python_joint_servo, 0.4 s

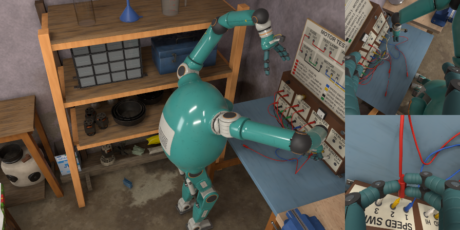R joints 102 87 -110 101 104 -51 -87, 482 -385 101, 19 10 -98, -42 91 1, 5, tips 0 -12 130, 12 10 130, -12 10 131. L joints 158 31 -75 66 -46 85 -79, 283 -175 612, 26 -46 -85, -93 -34 -11, 126, tips 0 75 145, 12 -74 147, -12 -74 147. Torso joints 478. Base. Camera -621 -1097 1350, 29 70 -66, 92 -38 0
right.servo_j([1.785, 1.518, -1.928, 1.755, 1.812, -0.898, -1.525])
right.gripper.move(0.005)
right.move_thumb(0.000, -0.012, 0.130)
right.move_index(0.012, 0.010, 0.130)
right.move_middle(-0.012, 0.010, 0.131)
left.servo_j([2.764, 0.550, -1.313, 1.143, -0.809, 1.476, -1.379])
left.gripper.move(0.126)
left.move_thumb(0.000, 0.075, 0.145)
left.move_index(0.012, -0.074, 0.147)
left.move_middle(-0.012, -0.074, 0.147)
torso.move(0.478)
base.move(0.000, 0.000, 0.000)

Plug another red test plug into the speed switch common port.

right.servo_j([1.734, 1.361, -1.987, 1.409, 1.889, -0.863, -1.321])
right.gripper.move(0.000)
right.move_thumb(0.000, 0.003, 0.120)
right.move_index(0.012, -0.002, 0.124)
right.move_middle(-0.012, -0.004, 0.123)
left.servo_j([2.767, 0.549, -1.313, 1.141, -0.809, 1.478, -1.378])
